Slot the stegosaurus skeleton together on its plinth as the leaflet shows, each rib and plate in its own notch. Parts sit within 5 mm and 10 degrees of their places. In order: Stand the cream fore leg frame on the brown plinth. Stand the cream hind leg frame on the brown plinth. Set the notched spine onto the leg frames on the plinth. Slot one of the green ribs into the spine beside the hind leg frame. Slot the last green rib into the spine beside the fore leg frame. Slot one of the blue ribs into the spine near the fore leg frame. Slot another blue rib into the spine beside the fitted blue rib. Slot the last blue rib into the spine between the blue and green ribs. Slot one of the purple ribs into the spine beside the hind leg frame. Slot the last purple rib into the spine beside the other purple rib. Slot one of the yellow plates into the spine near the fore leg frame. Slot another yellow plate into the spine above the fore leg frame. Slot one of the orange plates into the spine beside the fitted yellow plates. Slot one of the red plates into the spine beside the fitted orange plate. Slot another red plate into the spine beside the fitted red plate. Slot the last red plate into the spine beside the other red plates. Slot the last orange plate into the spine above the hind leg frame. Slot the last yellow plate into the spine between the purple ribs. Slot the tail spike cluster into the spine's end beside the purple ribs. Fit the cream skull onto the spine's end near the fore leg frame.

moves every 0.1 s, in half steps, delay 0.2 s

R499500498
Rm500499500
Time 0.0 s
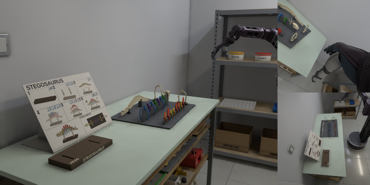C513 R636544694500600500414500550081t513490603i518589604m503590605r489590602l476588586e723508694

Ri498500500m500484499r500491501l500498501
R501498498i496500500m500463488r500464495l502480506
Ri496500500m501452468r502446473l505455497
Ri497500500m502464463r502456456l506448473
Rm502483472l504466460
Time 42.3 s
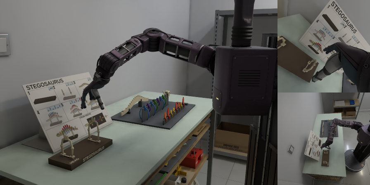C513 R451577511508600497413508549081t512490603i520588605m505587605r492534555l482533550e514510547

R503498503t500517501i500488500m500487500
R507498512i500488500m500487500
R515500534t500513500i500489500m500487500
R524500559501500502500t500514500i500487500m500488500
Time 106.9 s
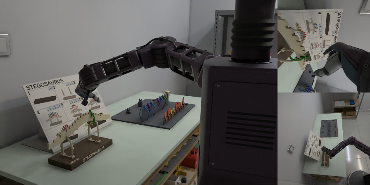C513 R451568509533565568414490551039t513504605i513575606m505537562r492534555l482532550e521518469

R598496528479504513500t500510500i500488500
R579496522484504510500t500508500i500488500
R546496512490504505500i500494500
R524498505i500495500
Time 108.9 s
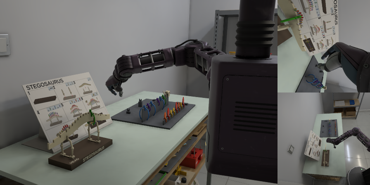C513 R476567532525579556415491551008t513525605i513554606m505537563r492534556l482532550e552522499

B495441521
B494439522
B494438523
B494436523
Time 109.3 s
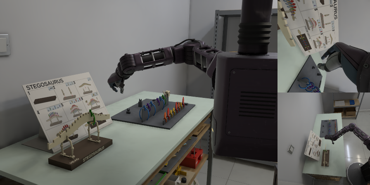C513 R476567549522579557412491546008t513525605i513554606m505537563r492534556l482532550e553522520

B495437523
B495437523
B495439522
B495442521
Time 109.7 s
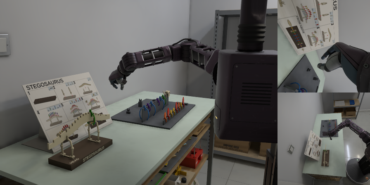C513 R474567567518579559409491540008t513525605i513554606m505537563r492534556l482532550e553522544

B495445520
B495449519
B495452517
B496457516
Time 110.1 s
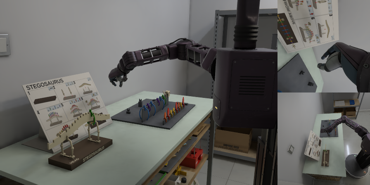C513 R472568582515579560407491535008t513525605i513554606m505537563r492534556l482532550e553522560

B496462514
B497468512
B497474509
B498481507
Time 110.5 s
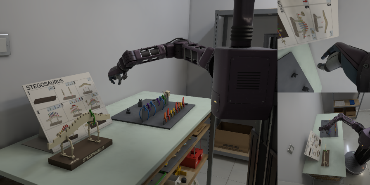C513 R469568596512579560405491530008t513525605i513554606m505537563r492534556l482532550e551522579

B499488504
hold
hold
hold
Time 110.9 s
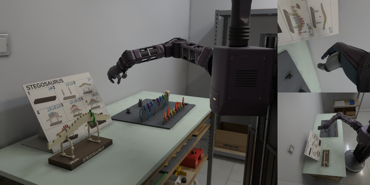C513 R468568601511579560405491529008t513525605i513554606m505537563r492534556l482532550e550522584

hold
hold
hold
hold
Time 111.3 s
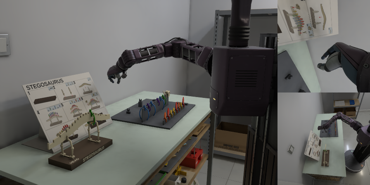C513 R468567600511579561405491529008t513525605i513554606m505537563r492534556l482532550e550522584

hold
R504498499
R511500505498500501500
R526502516493502502500
R546504529489502503500
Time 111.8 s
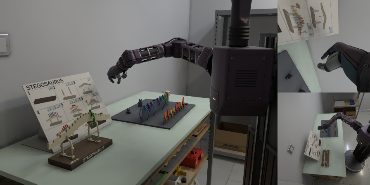C513 R469568601510579560405491529008t513525605i513554606m505537563r492534556l482532550e551522584

R570508546482504505500
R588512560477506506500
R597514565475506507500
R597514565475506507500
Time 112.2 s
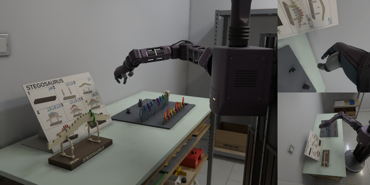C513 R478569607510585552405491531008t513525605i513554606m505537563r492534556l482532550e560525587

R597516565475506507500
R595516566475506505500
R597518567475506505500e577552488
R595518566475506505500
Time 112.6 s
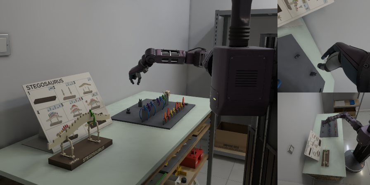C513 R497573620507593537407493536008t513525605i513554606m505537563r492534556l482532550e580535590

R593522564475506507500
R593524564475506505500
R593526564475506505500e529526488
R590528563475504505500
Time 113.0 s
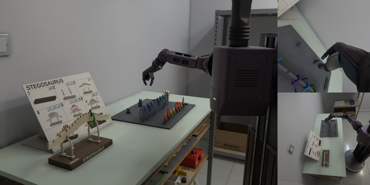C513 R518578635504598518409496541008t513525605i513554606m505537563r492534556l482532550e596545586

R579532556479504506500
R564534543484504504500
R542534527491504501500
R521534513496502501500
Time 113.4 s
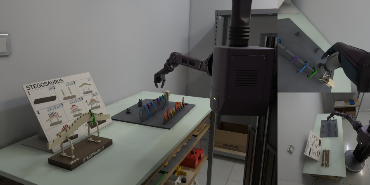C513 R533583645500600504410499544008t513525605i513554606m505537563r492534556l482532550e598548585

R507528504
R502520499
R499510498
R499504498
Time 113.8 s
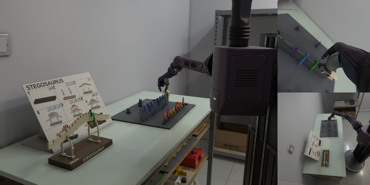C513 R537590648500600500411500545008t513525605i513554606m505537563r492534556l482532550e598549585

hold
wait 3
R497498495
hold
hold
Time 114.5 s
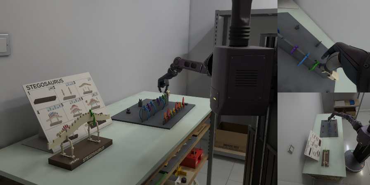C513 R537590647500600501411500545008t513525605i513554606m505537563r492534556l482532550e598549585

R499500498
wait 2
R499506498
R498514499
R500524500498500499500
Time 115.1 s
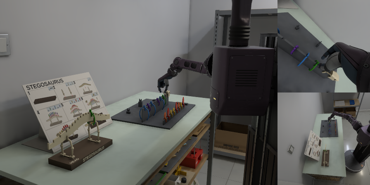C513 R537591647500600501411500545008t513525605i513554606m505537563r492534556l482532550e598550585

R500526500
R499520498
R499510498
hold
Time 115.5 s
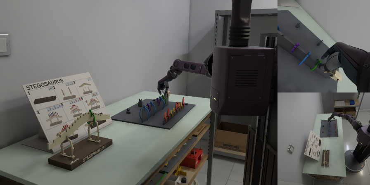C513 R537595648500600500411500545008t513525605i513554606m505537563r492534556l482532550e597550585

hold
R499500496
Rt499506500i500494500
hold
Rt500506500i501493500
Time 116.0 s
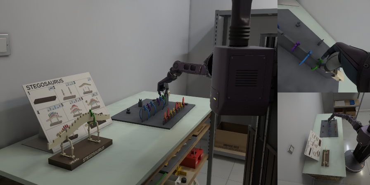C513 R537596648500600500411500545008t513525605i513554606m505537563r492534556l482532550e597550585

Rt500506499i501493499
Rt501502499i501496499
Rt501506498i501493497m500500499r500500499l500500499
Rt501509497i501491496m500500497r500500497l500500498
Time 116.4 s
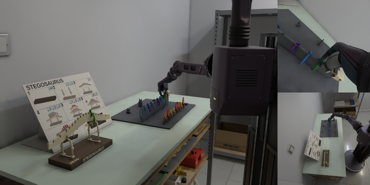C513 R537596648500600500411500545000t512530605i513548606m505537563r492534556l482532550e597550585

Ri501492497
Rm500500497l501500498
Rm500500497r500500498l501500498
Rr500500498
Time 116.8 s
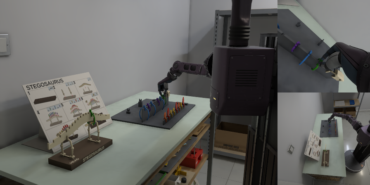C513 R537596648500600500411500545000t512530604i514547605m505537560r492534553l482532548e597551585

hold
Rm500500497r500500498l500500498
hold
R499494498
R499486498
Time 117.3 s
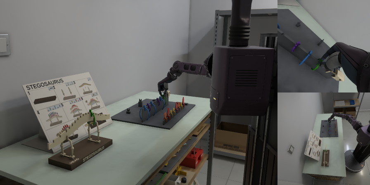C513 R537596648500600500411500545000t512531604i513547606m505537556r492533550l483533546e597551585

R499462498m500501499r500501499l500501499
R497438495e499488504
R483414487e494484505
R464402474
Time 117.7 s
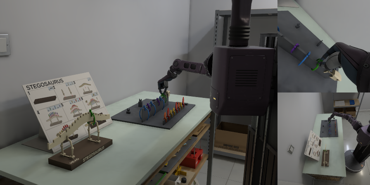C513 R537590648500600500411500545000t512531604i513547606m505538555r492534549l482533545e597549585

R441408459r499501499l500501499
R424424448
R414442438
R410452433500502500500
